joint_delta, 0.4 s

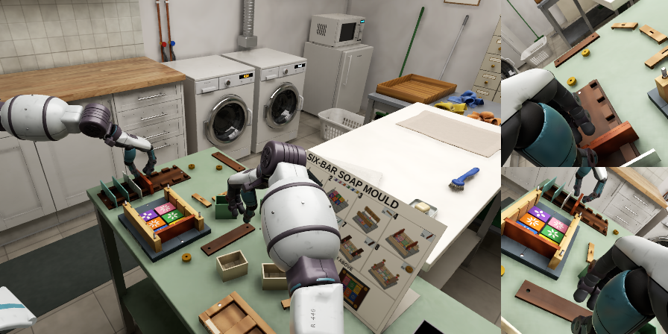R joints 126 60 -70 102 110 -75 -28, 725 -239 135, 0 0 -100, 33 94 0, 19, tips 21 38 153, 34 77 155, 9 78 154. L joints 149 60 -107 114 76 -59 44, 764 237 71, 0 0 -100, -97 26 0, 17, tips 21 -39 153, 33 -77 154, 9 -77 155. Torso joints 255. Base. Camera 116 -646 728, 72 46 -52, 56 -83 4

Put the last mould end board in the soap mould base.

R499500500500500501500501t500500500i500500500m500500500 L488501489504481516510487t500495500i500507500m500507500 T501 B500500500
